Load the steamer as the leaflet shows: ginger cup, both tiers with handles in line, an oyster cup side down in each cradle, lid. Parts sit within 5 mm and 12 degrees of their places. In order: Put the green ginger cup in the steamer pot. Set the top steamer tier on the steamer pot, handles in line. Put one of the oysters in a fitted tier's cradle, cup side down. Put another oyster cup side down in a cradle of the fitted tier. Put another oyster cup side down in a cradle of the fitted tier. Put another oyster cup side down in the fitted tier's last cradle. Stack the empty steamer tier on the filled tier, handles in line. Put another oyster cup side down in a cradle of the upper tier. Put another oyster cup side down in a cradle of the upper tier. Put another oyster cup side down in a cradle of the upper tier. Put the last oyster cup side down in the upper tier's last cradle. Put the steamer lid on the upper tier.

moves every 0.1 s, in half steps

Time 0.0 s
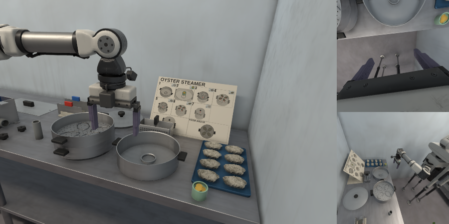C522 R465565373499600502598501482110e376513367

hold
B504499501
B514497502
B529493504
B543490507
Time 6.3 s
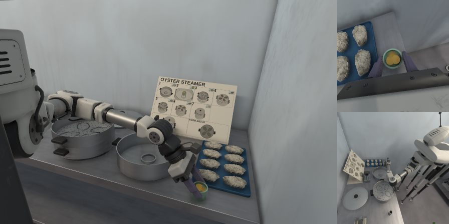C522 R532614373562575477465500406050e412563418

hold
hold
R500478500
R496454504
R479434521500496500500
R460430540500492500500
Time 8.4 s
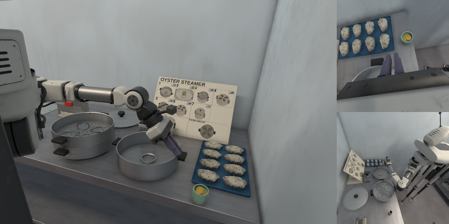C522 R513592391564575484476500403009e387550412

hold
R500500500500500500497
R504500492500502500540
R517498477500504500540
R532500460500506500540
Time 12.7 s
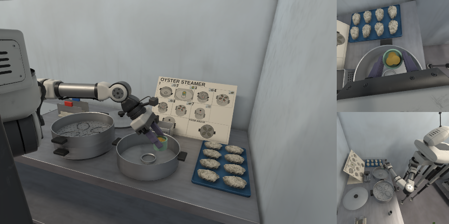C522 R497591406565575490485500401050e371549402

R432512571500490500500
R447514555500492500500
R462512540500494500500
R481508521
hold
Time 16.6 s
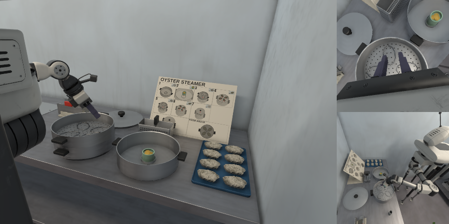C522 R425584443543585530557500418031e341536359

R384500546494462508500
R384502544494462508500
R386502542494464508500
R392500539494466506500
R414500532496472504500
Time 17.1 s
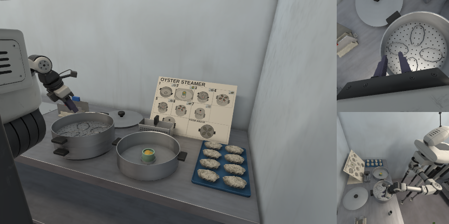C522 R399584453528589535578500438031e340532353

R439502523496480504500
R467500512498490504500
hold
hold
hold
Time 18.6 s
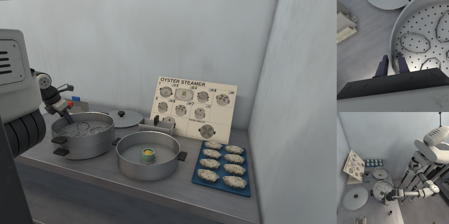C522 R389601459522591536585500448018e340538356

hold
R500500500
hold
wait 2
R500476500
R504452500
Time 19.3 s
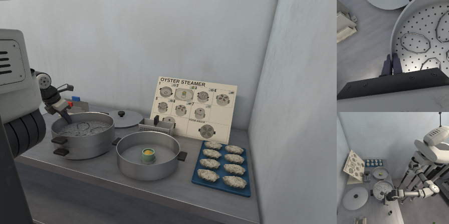C522 R389600459522591536585500448005e340538356

R524432497500508500500
R550430492498518496500
R579446488496532496500
R599468487496538496500
R607486487496540496500
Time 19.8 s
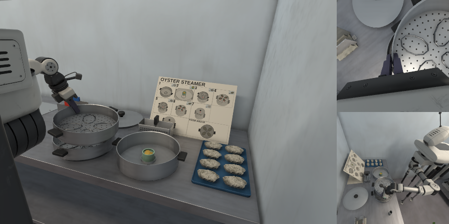C522 R403587457528591532574501432007e342532361

R609492485498540496500
R607494483498542496500
R607496483498540498500
R607498485496540498500
R609498485496540498500
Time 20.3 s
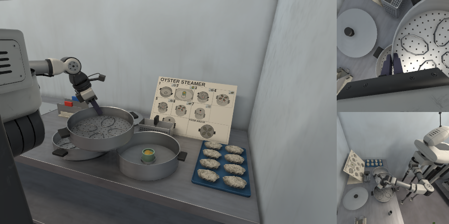C522 R430586453537591520545501411006e348534375

R607498483496542496500
R605496483496540498500
R603498483496540498500
R605498483496540498500
R605498483496540500500
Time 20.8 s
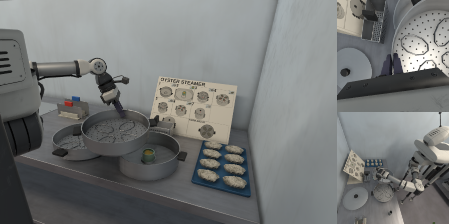C522 R457586449543590505510501400006e361536392

R605496483496540500500
R605496483496540500500
R603498485496540500500
R603498483496540500500
R601500483498540500500
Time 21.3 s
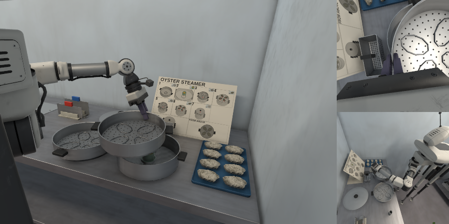C522 R483586446541590488473500404006e381538409

R595506485498538500500
R587512486498534500500
R567516489496526502500
R547512490496518502500
R522506495498510502500
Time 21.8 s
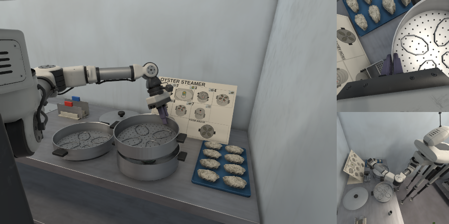C522 R503589443537590478448500414006e401542417

hold
R500498500
hold
R498498498494500504500
R496506498490496509500
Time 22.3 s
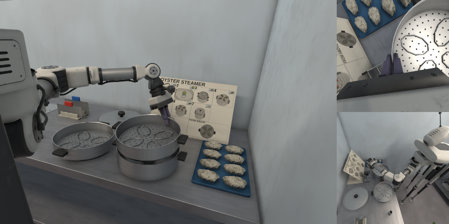C522 R504590443537590477447500415006e402542418

R494516498485492511500
R494526498485490511500
R494530498490492507500
R496526500494496506500
R498524498498500502519
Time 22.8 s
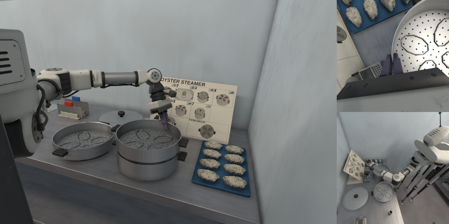C522 R503596442533590473452491413006e404544418

R500514498
R500508498
hold
hold
hold
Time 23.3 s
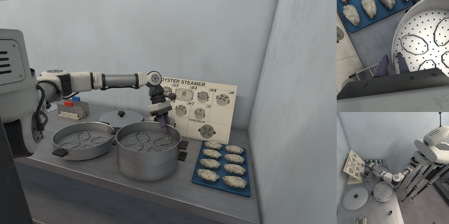C522 R503598442532590472452490413025e404545418

hold
hold
R500476500
R502452498
R512432491502496500500
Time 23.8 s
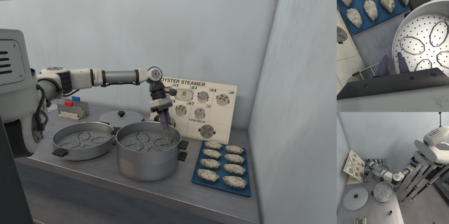C522 R504594442532590472452490413025e405543418

R529428479504494502500
R554446463506490504500
R575472450508486506534
R585494442510484506500
R587502440510484506500
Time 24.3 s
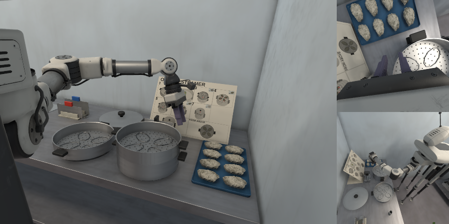C522 R517583433530593480461493408030e414533419

R585510440510484506500
R585518440508484506500
R579534444508484506500
R575546448508486506500
R564560455506488504500
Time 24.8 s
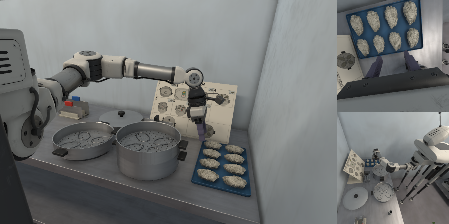C522 R540591417526596492475498403059e433529419

R554564463506490504500
R537556472504492504500
R527538479504494502500
R514520491
hold
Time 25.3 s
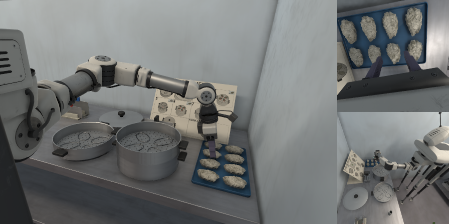C522 R548602411524597496481500402059e445532418

hold
hold
R502520500
R504542498
R504558498
R504556498
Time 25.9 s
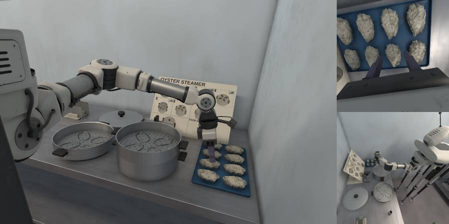C522 R548609411524597496481500402059e446535418

R502548500
R500536500500500500460
R500522500498498500460
R498512500498498500460
R500504500500500500460
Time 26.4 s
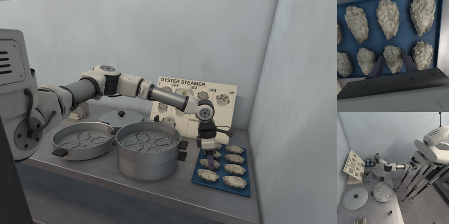C522 R549617411524597495482499402049e447540418

R498502500502500500490
R500502500500500500490
R500502500500500500490
hold
hold
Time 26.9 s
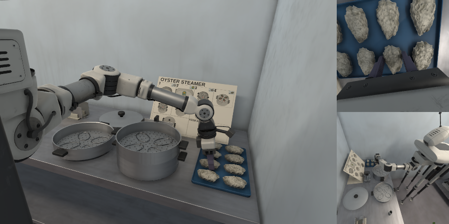C522 R548617411524597495481500402048e447540418

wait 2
R500474500
R496444500500502500500
R486406497500506500500
R472384495500514500500
R450376492500524500500
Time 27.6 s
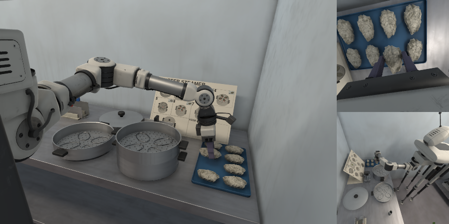C522 R546601411524597495477500403048e443531418

R431384487498532502500
R405408483498544502500
R385434480498554502500
R371468478500560502500
R367494477500562502500
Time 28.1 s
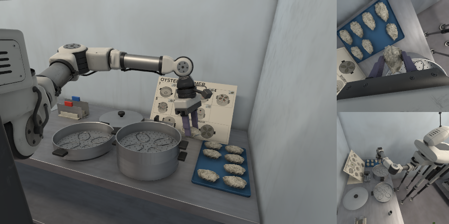C522 R521580406520597486441500419048e420524418

R373514478498560502500
R385522480498554502500
R409524483498542502500
R434520489500530502500
R466512494500516502500
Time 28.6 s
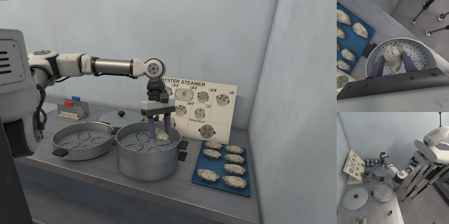C522 R496583402513597479415500448048e399530416

hold
R500502500500502500500
hold
hold
R498524502
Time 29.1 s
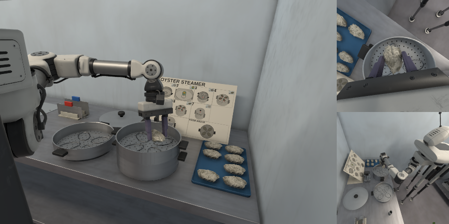C522 R494585401511597479412500453048e398531415

R498550502
R498560502
R500554502
R498544500
R498534500500500500514
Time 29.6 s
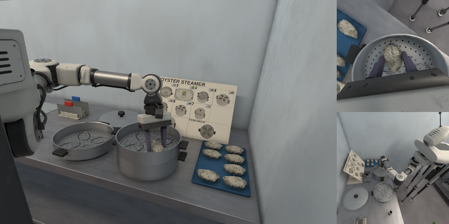C522 R494597402511597479412500452048e397537416

R500518500
R500508500
hold
R500502500
hold
hold
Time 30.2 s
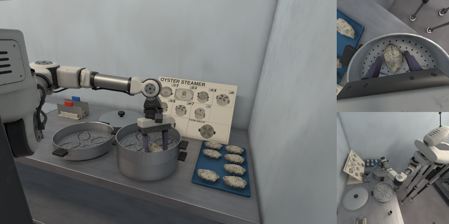C522 R494600402511597479412500452062e397538416

hold
hold
R500474500
R504448500500498500500
R518424495496492498500
R539422490492486496500
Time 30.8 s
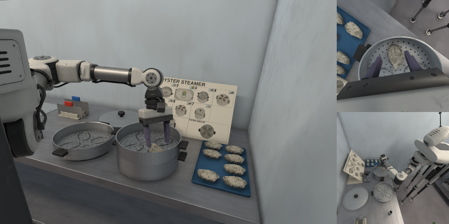C522 R496589401513597478414500449062e398534416

R567442483490478494500
R589472478486470491496
R601496475485466487500
R601508475485464485500
R601516477487464485500
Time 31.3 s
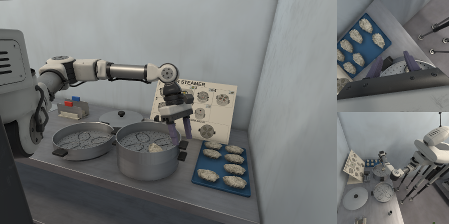C522 R518584396528592472431499428058e411534419

R601524479489464485500
R601530477489466483500
R601536477491466482500
R603540479491464482500
R601544481493464482500
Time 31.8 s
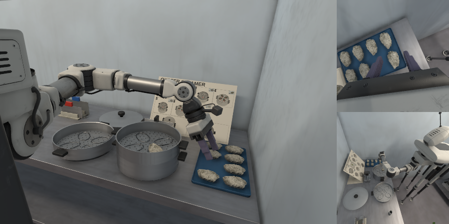C522 R544592390548584476456499410058e426539421

R599544481493466482500
R591542482495468482500
R573534486497474484500
R553524491499482488500
R528514495
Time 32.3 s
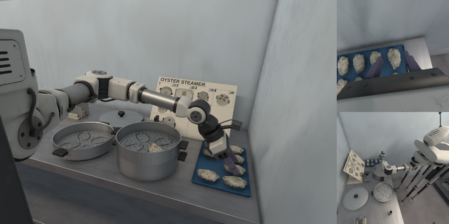C522 R562601387562577484476499403058e440544420

R510504500500496498500
R500500500
hold
R500504500
R508520500
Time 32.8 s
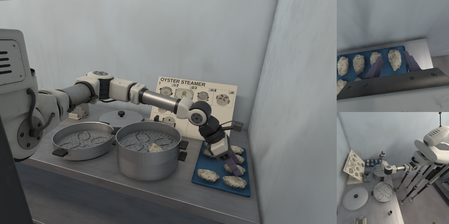C522 R564602387563577486478500402058e441545420

R514538497
R514550497
R510552496
R506544498
R502536498500502498460
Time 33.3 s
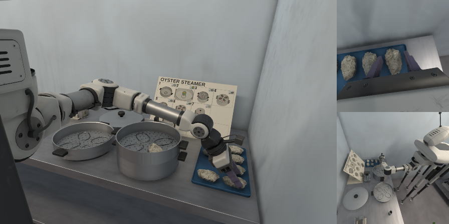C522 R567613386563577485478500403058e445551419

R500520502502500498460
R500512502500500500460
hold
R500502500500500500460
R500500500500500500490
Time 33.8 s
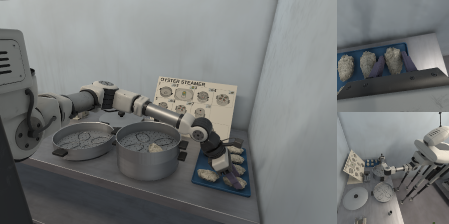C522 R567615386563576485477500403048e445553419

R500500500500500500490
R500500500500500500490
hold
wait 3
R498476502
R494450504500498500500
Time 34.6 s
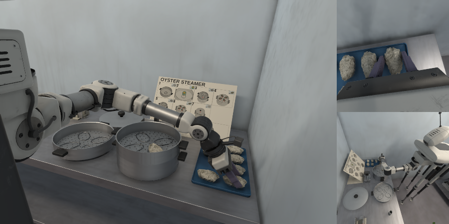C522 R566614386563576485477500403048e445552419

R477424515500492500500
R459416526500486500500
R440418539500480500500
R428426545500476500500
R421432550500474500500e412450502
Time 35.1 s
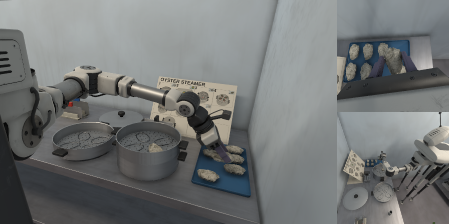C522 R555594394564576494491500400048e431541421

R419438554500474500500e410450496
R415446556500472500500
R411454556498470500500
R407464560498468500500
R403474561500468500500
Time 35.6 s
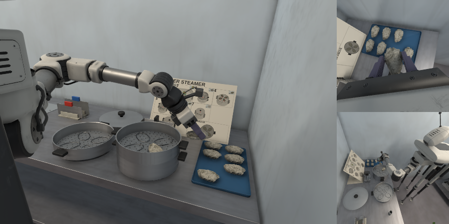C522 R530581409564576512519500402048e407531418

R401484561500468502500
R401496561500468502500
R405506559500470500500
R411514556500472500500
R430518545500478500500e443500469
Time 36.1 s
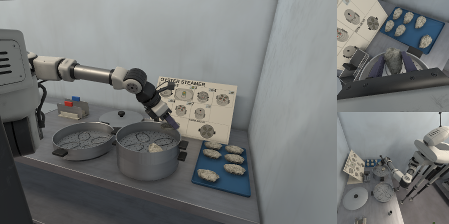C522 R506581424558576528544500410048e384530410

R450516532500484500500e463500478
R475510515e483502489
R490504506500496502500
R500502500
hold
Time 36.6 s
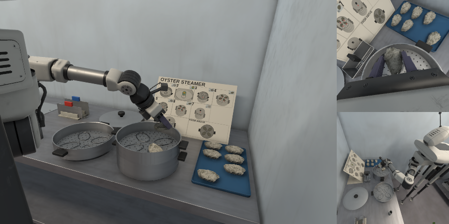C522 R502583427556577532549500413048e380530407

R502504500
R500524500
R500548498
R500558498
R500554498
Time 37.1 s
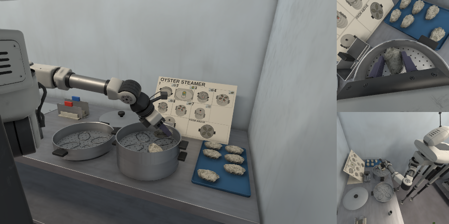C522 R502592427556577532549500413048e380535408

R500544500
R500534500500500500514
R498520500
R498508500
hold
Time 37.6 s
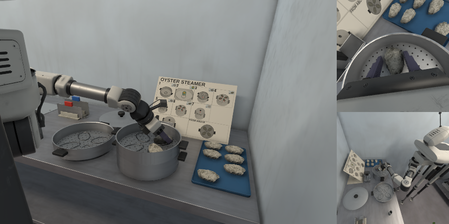C522 R502598427556577532549500413062e380541408

R500502500
hold
hold
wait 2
R500474500
R504446500
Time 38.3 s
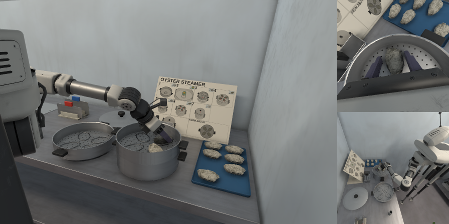C522 R502595427556577531549500413062e380540408

R522424503502506498500e516450503
R546424508502514498500e533450512
R579450514500522498500
R603482519500528498496
R615508520502532496500
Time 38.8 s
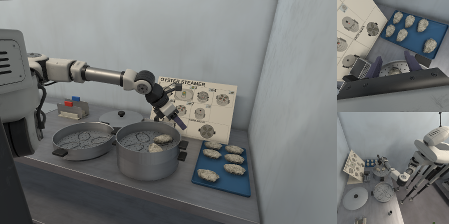C522 R519583430562576522534500406062e391532413

R615518520502534496500
R613526520502534496500
R613530520500532496500
R611536519500532496500
R609538517500532496500
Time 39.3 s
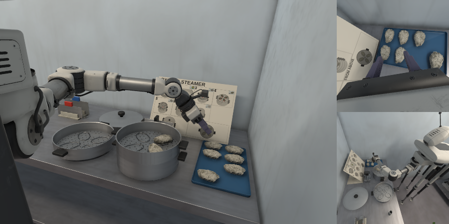C522 R548590434568573503505500400058e417542420

R609538519502530496500
R609538519502530496500
R605536519500530496500
R597536517500528498500
R578530512500524498500
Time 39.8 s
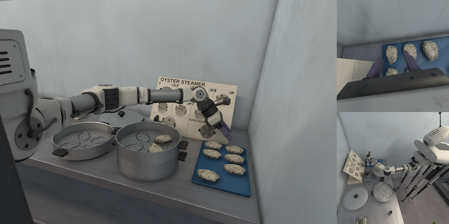C522 R572598439569571486481499402058e447555418

R556522509500516498500
R528512505500508498500
R510504502
hold
hold
R510520498
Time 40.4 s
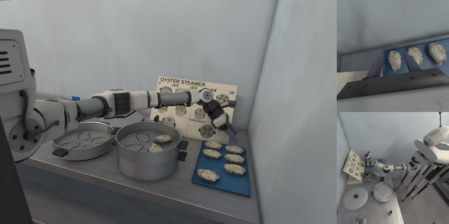C522 R579601440569570481473500404058e457558414

R518540497502500502500
R522556497
R516554499
R508546498
R504536500500500500460
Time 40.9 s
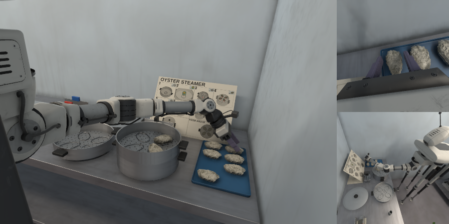C522 R584612439568571481473500404058e463563411

R500522502500500500460
R500512500500500500460
hold
R500500500500500500460
R500500500500500500490
R500500500500500500490
R500500500500500500490
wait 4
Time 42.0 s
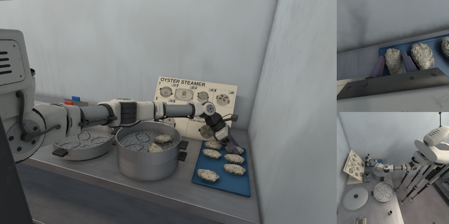C522 R584615439568571481473500404048e464565410

R498474500500498500500
R492448502500494500500
R472424503502480500500
R446422503500464498500
R424432502500450498500
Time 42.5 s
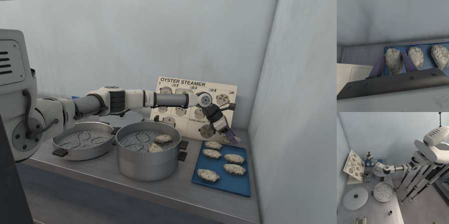C522 R576601440570571495491501400048e452556416

R414446502498444498500
R412454496498442498500e407412517
R410458498498440498500e420422506
R410458498498440500500e430442501
R406464499498440500500e440460497
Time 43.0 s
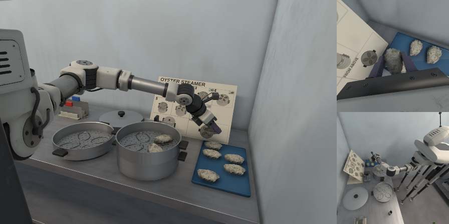C522 R553590440564571530541501409048e428537421

R408458501498440500500e448464495
R406464499498438500500e460468494
R406466499498438500500e470468493
R406472499500438500500
R404478497500438500500
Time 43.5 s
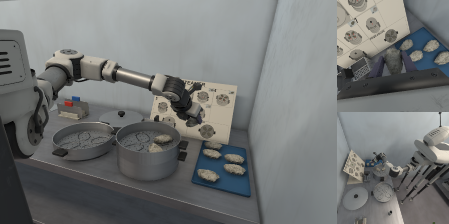C522 R529582439541571558582500442048e418528419

R404482495500438500500
R402488495498438500500
R402492495498438500500e492480496
R400496493498438500500
R400498491500438502500
